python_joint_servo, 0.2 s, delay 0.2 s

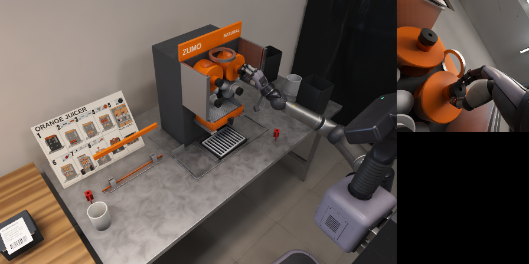R joints 74 34 125 87 132 -22 89, 688 -59 1127, 99 15 -1, -4 30 95, 31, tips 11 15 104, 20 59 105, 4 58 105, -9 36 47. Torso joints 606. Base. Camera -126 694 1775, 62 -40 -68, -54 -84 0
arm.servo_j([1.291, 0.602, 2.185, 1.517, 2.300, -0.391, 1.551])
arm.gripper.move(0.031)
arm.move_thumb(0.011, 0.015, 0.104)
arm.move_index(0.020, 0.059, 0.105)
arm.move_middle(0.004, 0.058, 0.105)
arm.move_ring(-0.009, 0.036, 0.047)
torso.move(0.606)
base.move(0.000, 0.000, 0.000)

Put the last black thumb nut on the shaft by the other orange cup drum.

arm.servo_j([1.275, 0.586, 2.197, 1.518, 2.277, -0.423, 1.588])
arm.gripper.move(0.045)
arm.move_thumb(0.012, 0.010, 0.104)
arm.move_index(0.020, 0.069, 0.105)
arm.move_middle(0.005, 0.068, 0.105)
arm.move_ring(-0.009, 0.035, 0.052)
